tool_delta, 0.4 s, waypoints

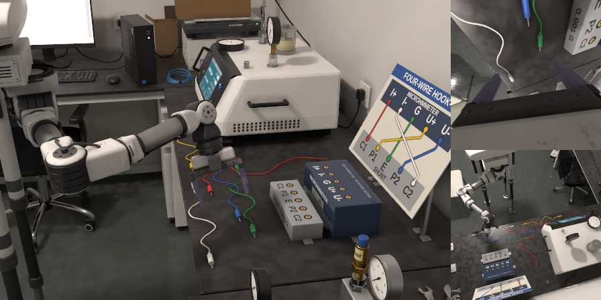R -7 691 1186, 27 91 -31, 96 -23 17, 110. Camera 804, 0 42 91, 100 1 0

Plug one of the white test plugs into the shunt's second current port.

R441437557524471488500
